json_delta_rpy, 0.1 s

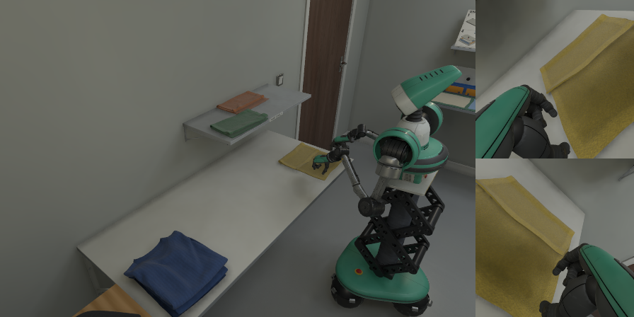R 451 -143 55, 12 0 -99, 99 9 12, 28, tips 15 17 124, 15 76 125, 6 44 74, -10 40 66, -21 39 60. L 437 114 56, 12 -1 -99, -99 6 -12, 28, tips 15 -17 124, 15 -76 125, 7 -44 74, -10 -40 66, -22 -39 60. Base. Camera -263 1669 1170, 55 -65 -53, -77 -64 -2

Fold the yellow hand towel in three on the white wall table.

{"right": {"position": {"x": -6.9, "y": 0.6, "z": -3.6}, "rotation": {"roll": -0.5, "pitch": 1.6, "yaw": -0.2}}, "left": {"position": {"x": -6.5, "y": -0.4, "z": -3.1}, "rotation": {"roll": 0.0, "pitch": 2.2, "yaw": -0.3}}}
